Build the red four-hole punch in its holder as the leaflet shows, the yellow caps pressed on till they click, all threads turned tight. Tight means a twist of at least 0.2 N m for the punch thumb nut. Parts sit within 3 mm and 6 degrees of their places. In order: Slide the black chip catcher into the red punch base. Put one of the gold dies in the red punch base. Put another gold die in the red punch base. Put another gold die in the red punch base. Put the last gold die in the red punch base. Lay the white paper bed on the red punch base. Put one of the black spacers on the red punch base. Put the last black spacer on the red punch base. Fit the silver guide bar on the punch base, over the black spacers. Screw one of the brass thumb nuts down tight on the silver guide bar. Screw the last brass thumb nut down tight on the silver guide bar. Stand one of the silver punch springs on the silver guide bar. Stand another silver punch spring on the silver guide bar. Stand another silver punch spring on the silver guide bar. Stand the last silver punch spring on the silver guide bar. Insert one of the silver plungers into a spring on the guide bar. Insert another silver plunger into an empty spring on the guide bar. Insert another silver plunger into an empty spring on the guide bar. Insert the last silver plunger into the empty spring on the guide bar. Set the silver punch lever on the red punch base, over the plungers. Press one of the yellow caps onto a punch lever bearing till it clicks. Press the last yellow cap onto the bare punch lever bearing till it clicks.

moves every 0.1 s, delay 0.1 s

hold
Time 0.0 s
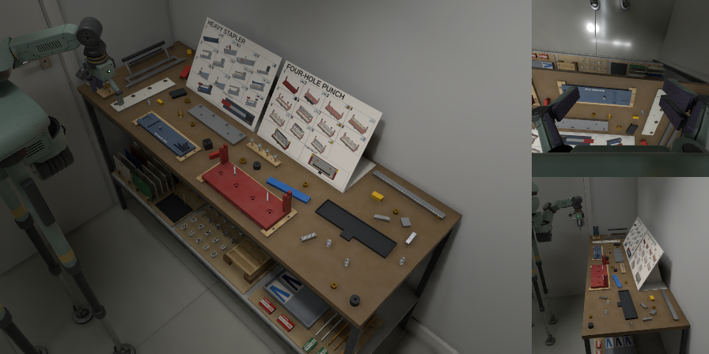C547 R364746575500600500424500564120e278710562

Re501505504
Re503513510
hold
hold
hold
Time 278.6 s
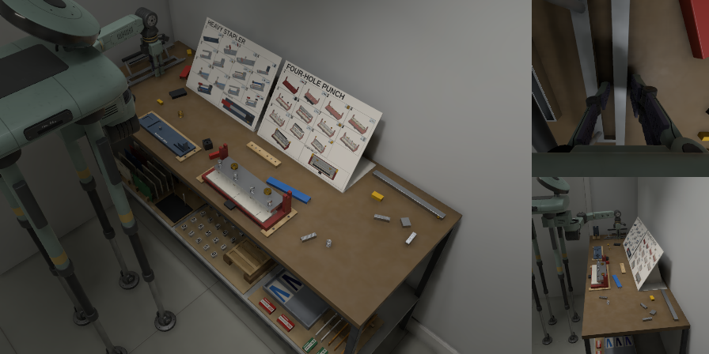C547 R379795689500600500569500428034e327737615

hold
hold
hold
hold
hold
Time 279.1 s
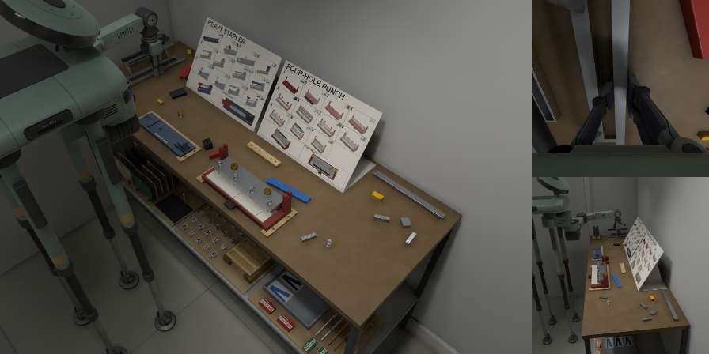C547 R379795689500600499569500428020e327737615

hold
R500488500
R500474499
R502459497501499500500
R505453492501496500500
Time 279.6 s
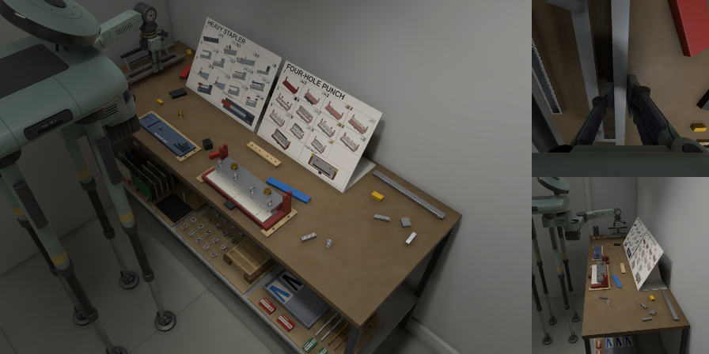C547 R379788689500600499569499428020e327734615

R513460481501491500500
R519475470500486500500
R522486465500483501500
R524491463500482500500
R524493462499483500500
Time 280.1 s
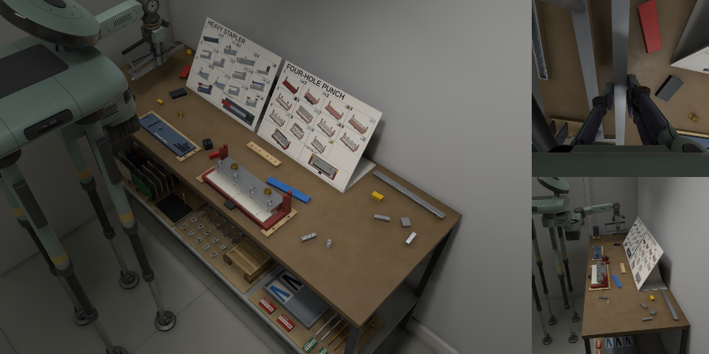C547 R388773675500600500584500447020e325724611

R523494463499483500500e497493495
R524493462499482500500
R523493464499483500500
R524493463500483500500
R524494463500483500500
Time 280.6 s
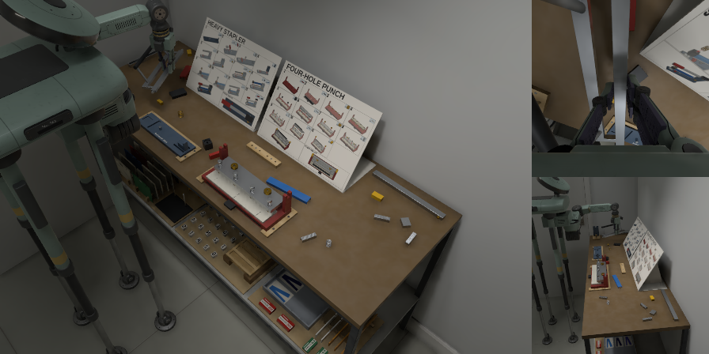C547 R401770655501600500598499478020e323719608

R523493464499483500500
R524493463499483500500e507494503
R524493462499483500500e509501507
R523494463499483500500e511498507
R524493462499482500500e514500510
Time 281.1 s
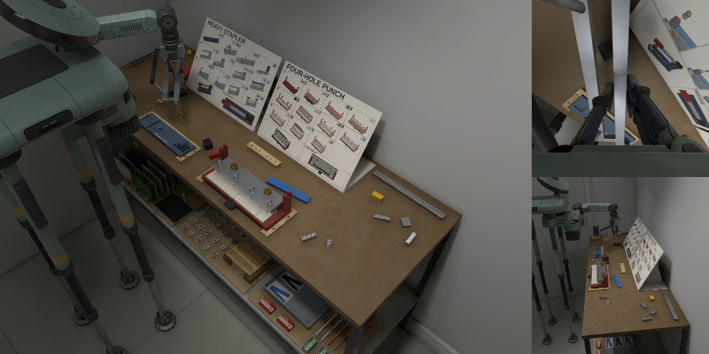C547 R413767635501600500599499511020e326714608

R524493463499483500500e516497510
R524494463499483500500e519497511
R524493463499483500500e521497512
R524493464499483500500e524499514
R524493463499483500500e527497514
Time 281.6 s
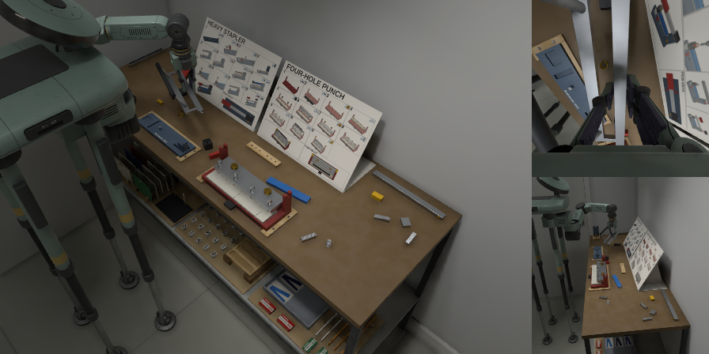C547 R426764614501600501590499544020e334712613

R523494464499483500500e528494511
R522493466499484500500e530497512
R517494473499488500500e525497509
R513496480499491500500
R506498490
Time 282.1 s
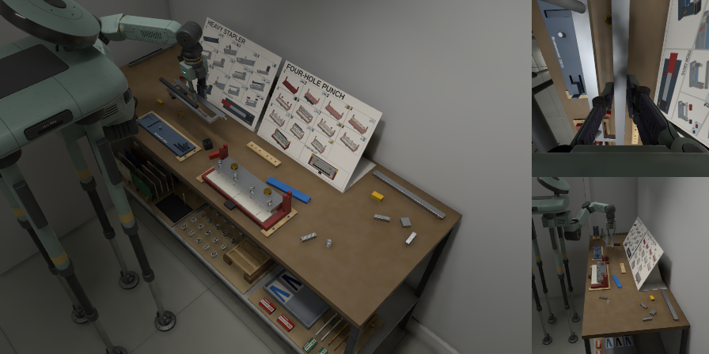C547 R438761597501600501573498568020e349710619

R502498497
R500498500
hold
hold
B499497500
B499493500
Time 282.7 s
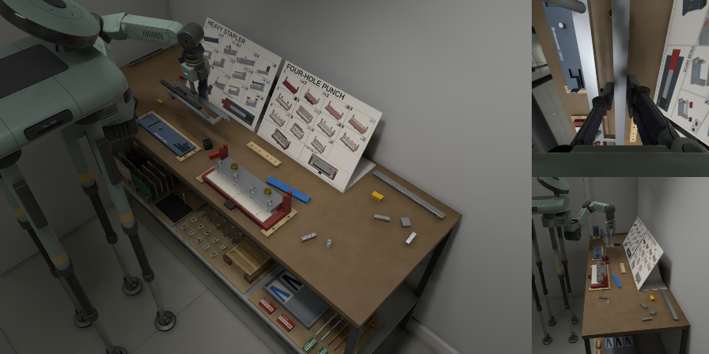C547 R439761595502600500572499570020e351708619

B498489500
B497485500
B496481500
B495477500
B494473500
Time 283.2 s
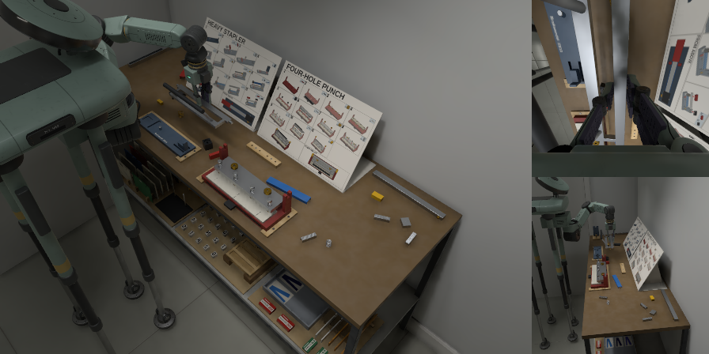C547 R442761590502600500572499570020e355708613

B494469500
B493466501
B493464501
B492462500
R500499500499500501500 B492460500
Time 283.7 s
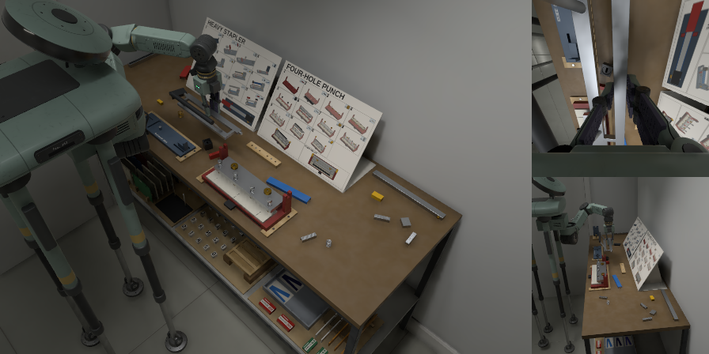C547 R452761575501600500572499570020e364708598

B492459500
R500498500 B492458500
B491457500
B491456501
B491456501
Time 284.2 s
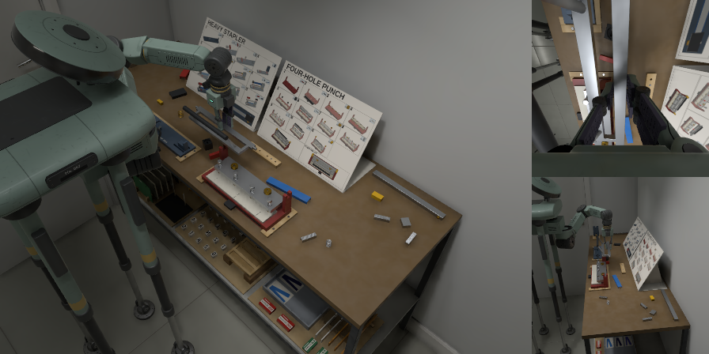C547 R464761555501600500572499570020e377708579

B491458500
B492460500
B492462500
B492464501
B493466500
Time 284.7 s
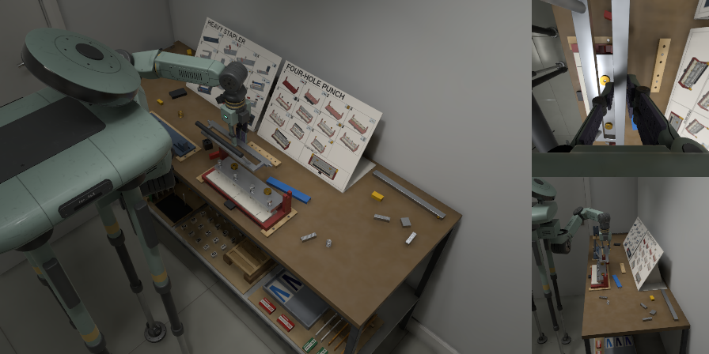C547 R477761536501600500571499570020e389708559

B494469500
B495472500
B495477500
B496480500
B497484500
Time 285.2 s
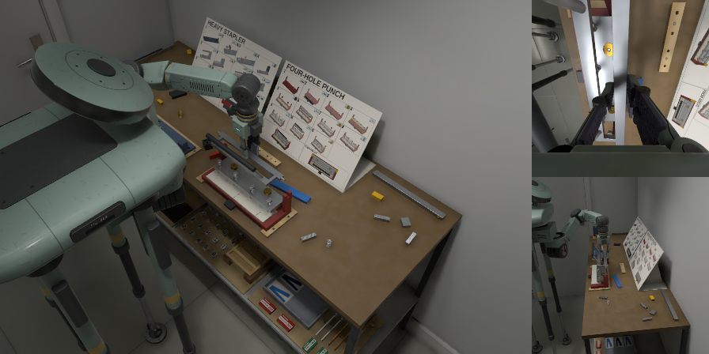C547 R486761522501600500571499570020e398708545

B498488500
B498493500
hold
hold
hold
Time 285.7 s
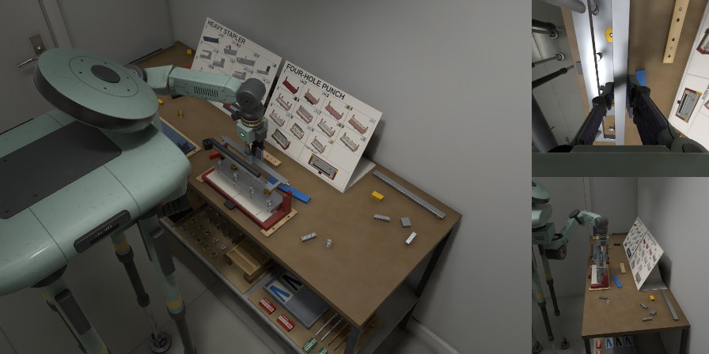C547 R489761517501600500571499570020e401708540

hold
hold
R500504499
R499510499
R499512499
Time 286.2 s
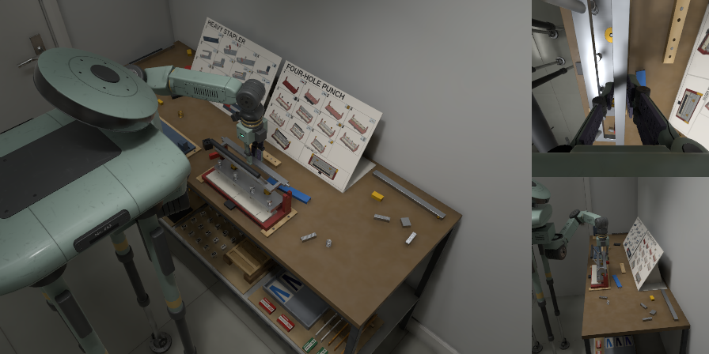C547 R489763517501600500571499570020e401708541

R499510499
R500505500
hold
hold
hold
R500502500498499503500
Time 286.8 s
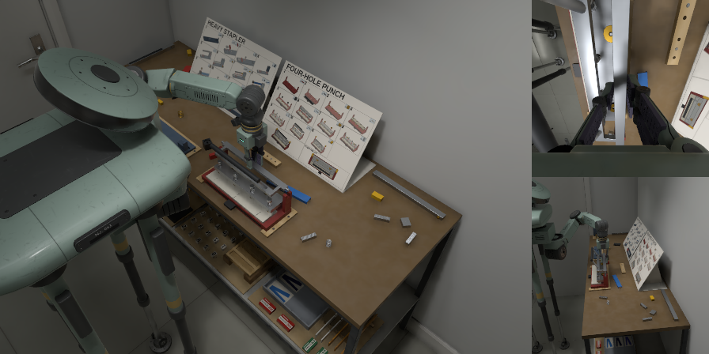C547 R489767517501600500571499570020e401710541

R500506500496499504500
R500507500497500503500
R500506500
R500503500
hold
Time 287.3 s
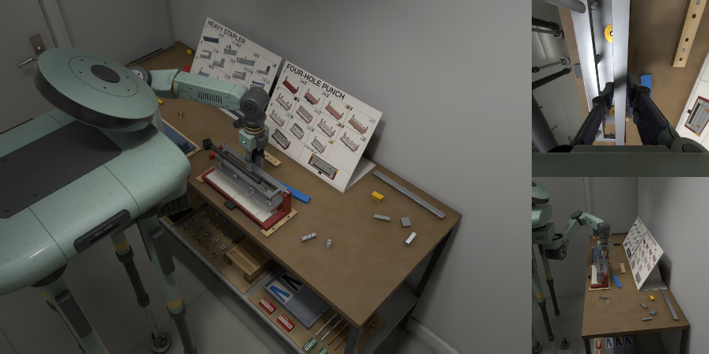C547 R489770517497600497571504570020e403711542

hold
hold
R500502500
R500506500
R500507500
R500505500
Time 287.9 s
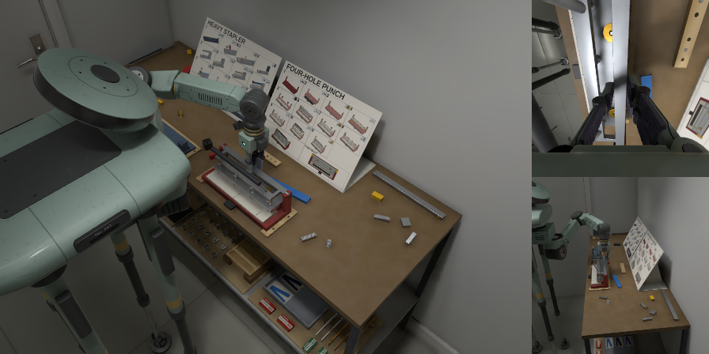C547 R489772517497600497571504570020e403711543

hold
hold
R500501500500499500510
R500501500500499500509
hold
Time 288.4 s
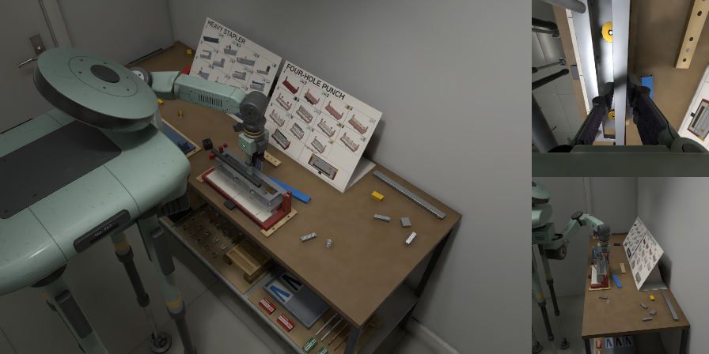C547 R489774517498600497571504570021e403712543

hold
R499498500
R499487500
R500474500e500492496
R501460499e501488495
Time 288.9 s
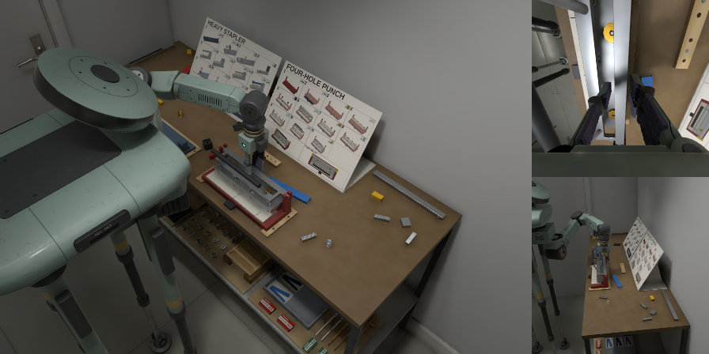C547 R488771517497600497571504571029e403711542

R501452500500501500504e503484493
R506454499500505501500e510485496
R512462498499511500500e518489499
R518482498499515500500e523497504
R521499499500517500500e526504509
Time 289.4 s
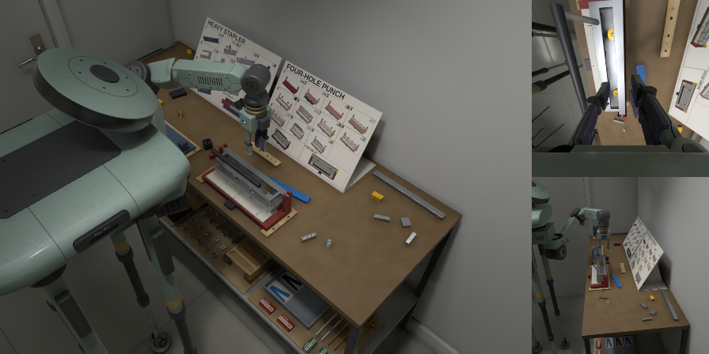C547 R491749516497600497576504565033e407704540

R523506498500519500500
R523507498500520499500
R522506498500519499500
R522506498500518499500
R523507498500518499500
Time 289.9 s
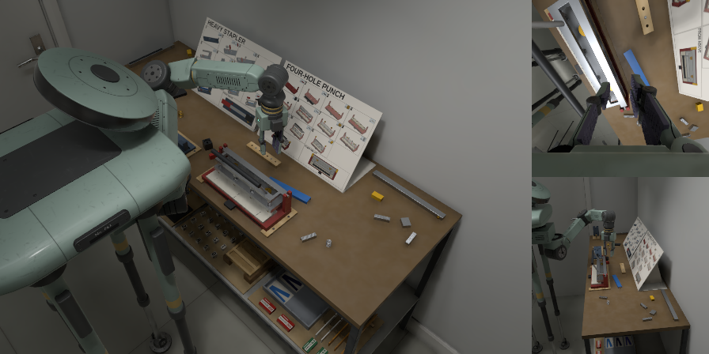C547 R503750516497600497594504534033e421707545

R522507498500519499500
R522506498500519499500
R522506497500519499500
R522506497500519499500
R523506498500518498500e523513502
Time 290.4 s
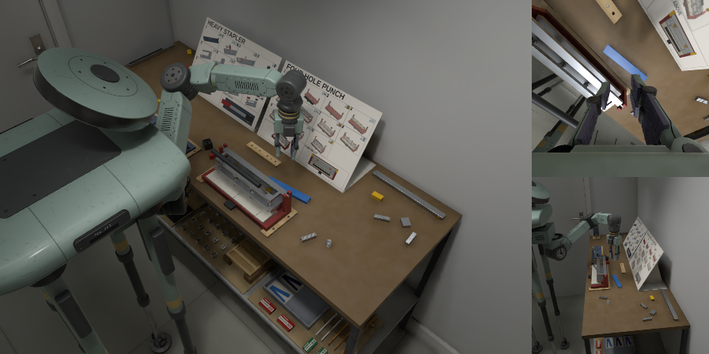C547 R515754514497600498600503499033e435712547

R522506498499518498500
R522507498500519499500
R522507498500519499500
R522506497500519499500
R522506498500518499500
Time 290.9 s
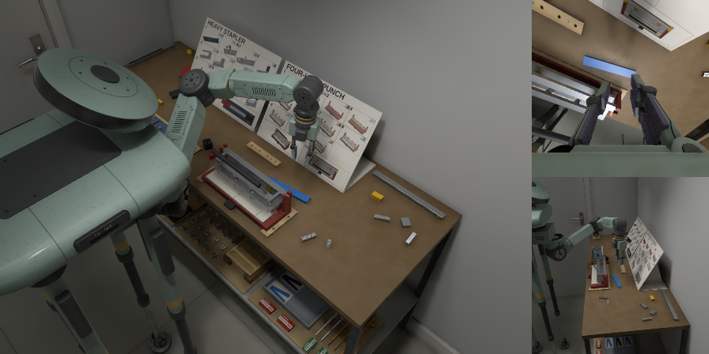C547 R528757513498600498593501464033e448718547

R522506498500518499500
R522507498500519499500
R522507498500519499500e516495493
R522506498500518499500e515492492
R522505498500519499500
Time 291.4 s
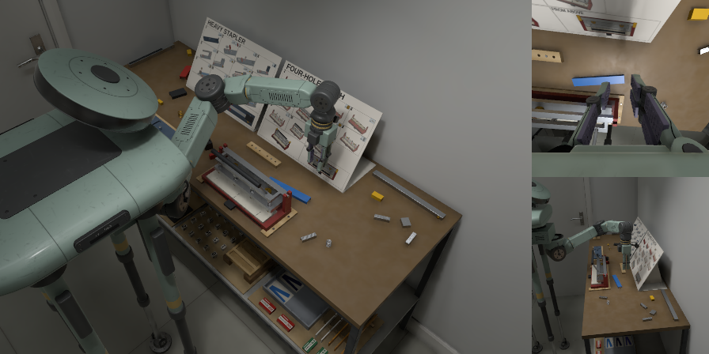C547 R540761512498600498575501433033e459720544

R522506498500519499500
R522507498500518499500
R522506498500518499500
R522506497500518499500
R522506497500519499500
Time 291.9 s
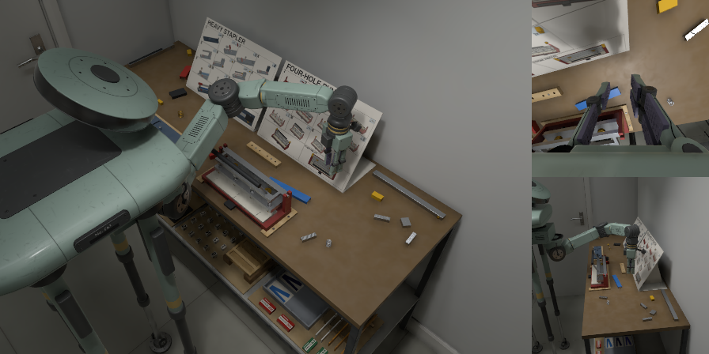C547 R552764511498600498546500411033e470722540

R522507498500519499500
R522507498501518499500
R523506498501519499500
R522505498500519499500
R522506498500519499500
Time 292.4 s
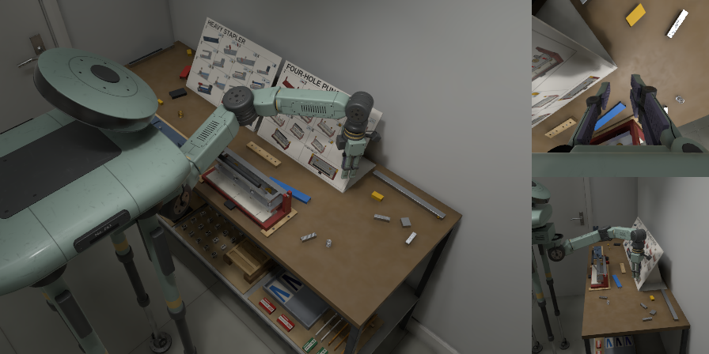C547 R565768510498600499512500401033e481725534

R522507498500518499500
R522507498500518499500
R522506497500519499500
R522506497501519499500
R522506498501519499500
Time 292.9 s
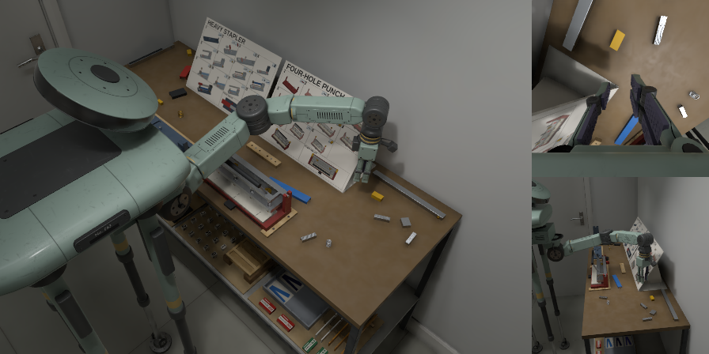C547 R577771508498600499476499403033e491727527

R522506498500518499500
R523506498500518499500
R522509498500518499500
R518521498500516499500
R514532499501512499500
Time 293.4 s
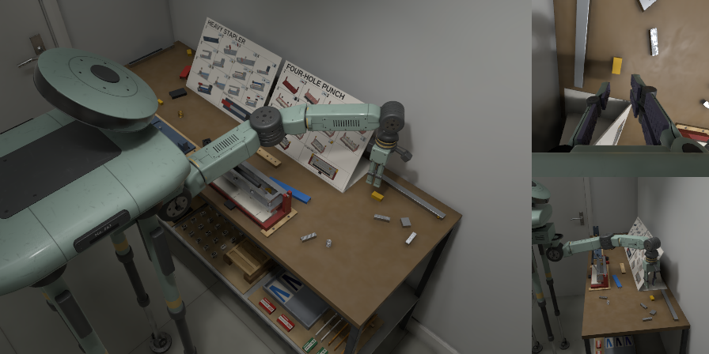C547 R589775507499600499444499417033e501730516

R508533500501506499500
R502527499500502499500
R500515500
hold
hold
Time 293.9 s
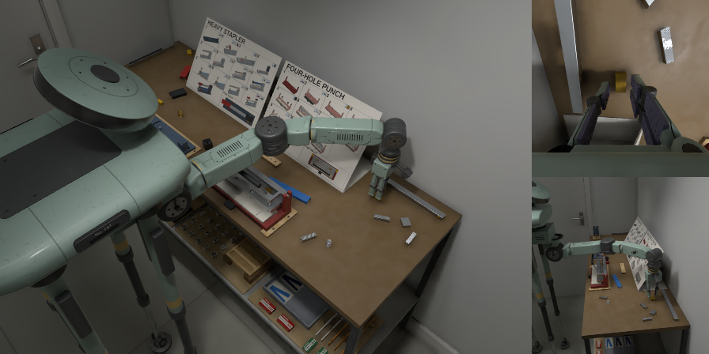C547 R593789507500600500435500424033e503737514

hold
hold
R499506499
R499511499
R499513499
R499511500
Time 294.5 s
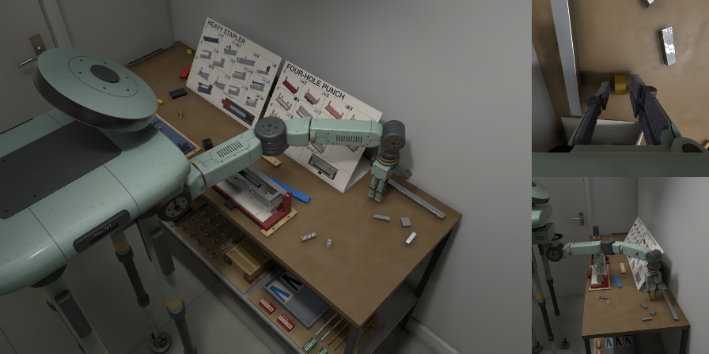C547 R593792507500600500435500424033e503738515

R500506500
hold
R500500500
R500500500500500500467
hold
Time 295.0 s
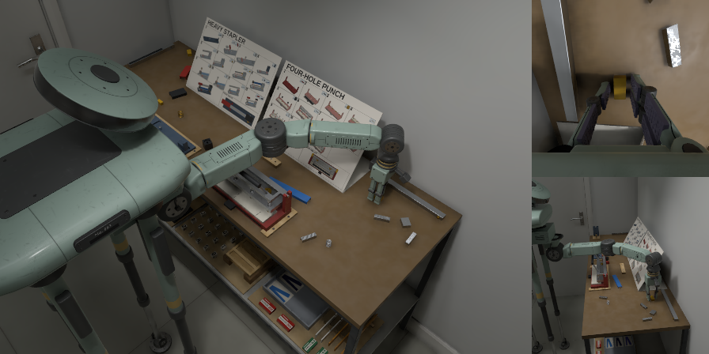C547 R592794507500600500435500424033e503739516

hold
hold
hold
hold
hold
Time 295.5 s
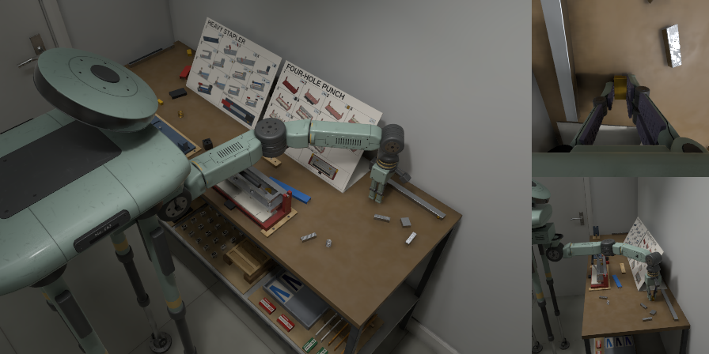C547 R593794506500600500435500424018e503739515

hold
R500487500
R499472500
R496459499500498500500
R491455498500495501500
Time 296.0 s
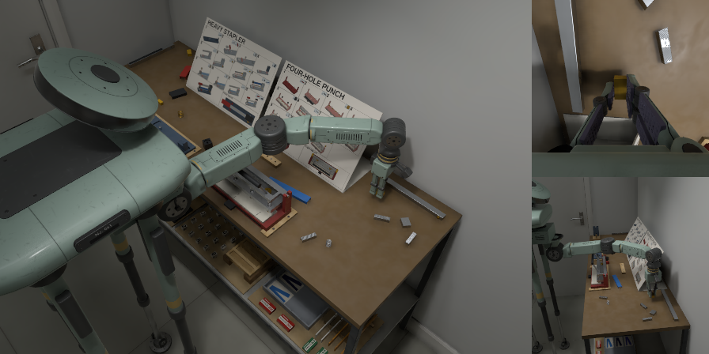C547 R592786506500600500435500424018e503736515

R481465496500489501500
R471479494500484500500
R466489493500482500500
R466493492499481501500
R467494492499481501500e479499521
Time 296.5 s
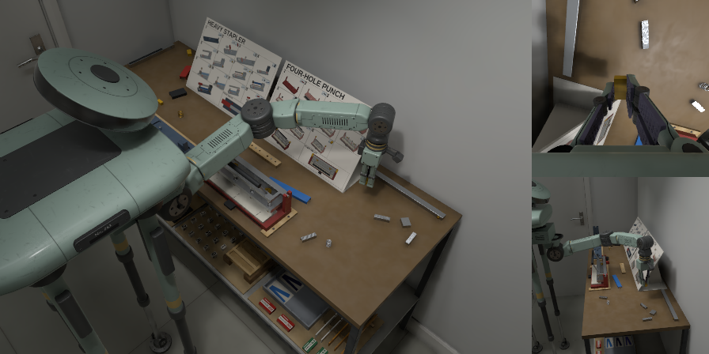C547 R579772504501600501457501410018e493728524

R466494492499481501500
R466494493499481501500
R466494493500481501500
R466494492500481501500
R466494492499481501500
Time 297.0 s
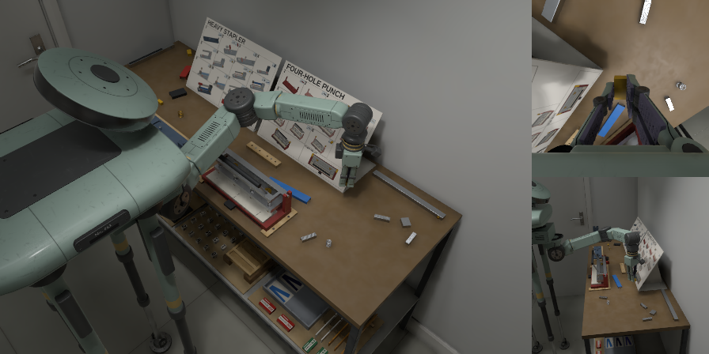C547 R560768499501600501491501400018e481725535

R466495493499481501500
R466494492499481501500
R467494492500481500500
R466494492500481500500
R466494492499481501500
